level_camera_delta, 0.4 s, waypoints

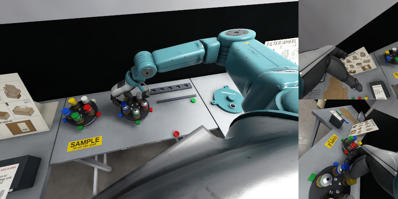R -117 439 301, 1 100 0, -100 1 -3, 20, tips 15 29 124, 23 63 125, 6 64 125. L -510 61 90, 0 100 0, 52 0 -85, 96, tips 15 12 123, 21 -106 124, 4 -106 125. Base. Head -31 54. Camera 589, 0 81 59, 100 0 0

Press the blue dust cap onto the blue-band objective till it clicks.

R500503500500500500485t502520494i498490497m500492497 L500500500 B500500500 E501500
